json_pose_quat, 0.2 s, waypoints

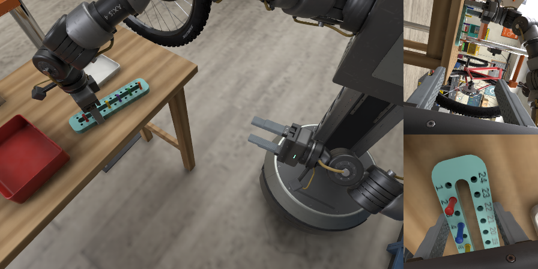R 493 -731 16, 0 0 -100, -36 -93 0, 59. L 361 -293 67, 3 -100 -1, 0 -1 100, 70. Camera 700 -224 612, -42 -28 -86, -50 86 -4
{"right": {"position": [0.493, -0.731, 0.016], "rotation": [0.001, 0.983, -0.182, 0.001], "gripper": 0.059}, "left": {"position": [0.361, -0.293, 0.067], "rotation": [0.702, 0.712, 0.011, 0.008], "gripper": 0.070}}

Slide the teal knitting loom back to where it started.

{"right": {"position": [0.493, -0.730, 0.017], "gripper": 0.045}, "left": {"rotation": [0.703, 0.711, 0.011, 0.009]}}
